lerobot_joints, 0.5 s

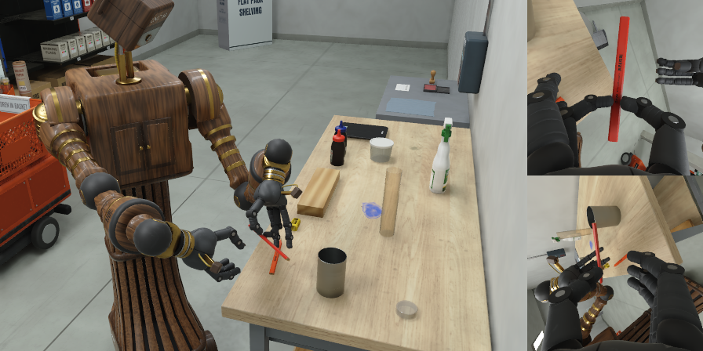R joints 72 -9 31 54 -100 98, 718 54 182, -15 81 -56, 12 -55 -83, 36, tips 0 -27 145, 23 26 147, 0 26 147, -23 26 147. L joints 32 9 111 -142 102 -53, 641 170 155, 53 -47 -71, 10 -79 61, 8, tips 0 16 129, 23 -82 143, 0 -10 131, -23 -82 143. Torso joints 736. Camera 1624 -320 883, -80 40 -45, 45 89 -1
{"right_j1.pos": 71.8, "right_j2.pos": -8.7, "right_j3.pos": 30.8, "right_j4.pos": 54.2, "right_j5.pos": -99.5, "right_j6.pos": 98.2, "right_grip.pos": 28, "right_thumb_x.pos": 0.0, "right_thumb_y.pos": -27.5, "right_thumb_z.pos": 144.6, "right_index_x.pos": 23.0, "right_index_y.pos": 25.7, "right_index_z.pos": 146.6, "right_middle_x.pos": 0.0, "right_middle_y.pos": 25.7, "right_middle_z.pos": 146.6, "right_ring_x.pos": -23.0, "right_ring_y.pos": 25.7, "right_ring_z.pos": 146.6, "left_j1.pos": 32.4, "left_j2.pos": 9.3, "left_j3.pos": 110.7, "left_j4.pos": -141.5, "left_j5.pos": 102.4, "left_j6.pos": -52.8, "left_grip.pos": 6, "left_thumb_x.pos": 0.0, "left_thumb_y.pos": 15.8, "left_thumb_z.pos": 128.8, "left_index_x.pos": 23.0, "left_index_y.pos": -82.1, "left_index_z.pos": 143.0, "left_middle_x.pos": 0.0, "left_middle_y.pos": -9.8, "left_middle_z.pos": 131.5, "left_ring_x.pos": -23.0, "left_ring_y.pos": -81.9, "left_ring_z.pos": 142.7, "t1.pos": 735.9}

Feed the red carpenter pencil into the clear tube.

{"right_j1.pos": 71.8, "right_j2.pos": -8.9, "right_j3.pos": 30.8, "right_j4.pos": 54.3, "right_j5.pos": -99.2, "right_j6.pos": 98.6, "right_grip.pos": 29, "right_thumb_x.pos": 0.0, "right_thumb_y.pos": -27.2, "right_thumb_z.pos": 144.4, "right_index_x.pos": 23.0, "right_index_y.pos": 25.2, "right_index_z.pos": 146.9, "right_middle_x.pos": 0.0, "right_middle_y.pos": 25.2, "right_middle_z.pos": 146.9, "right_ring_x.pos": -23.0, "right_ring_y.pos": 25.2, "right_ring_z.pos": 146.9, "left_j1.pos": 27.9, "left_j2.pos": -2.4, "left_j3.pos": 113.3, "left_j4.pos": -145.8, "left_j5.pos": 98.0, "left_j6.pos": -49.6, "left_grip.pos": 0, "left_thumb_x.pos": 0.0, "left_thumb_y.pos": 11.5, "left_thumb_z.pos": 126.6, "left_index_x.pos": 23.0, "left_index_y.pos": -82.3, "left_index_z.pos": 142.5, "left_middle_x.pos": 0.0, "left_middle_y.pos": -4.5, "left_middle_z.pos": 128.7, "left_ring_x.pos": -23.0, "left_ring_y.pos": -81.5, "left_ring_z.pos": 142.8, "t1.pos": 736.0}
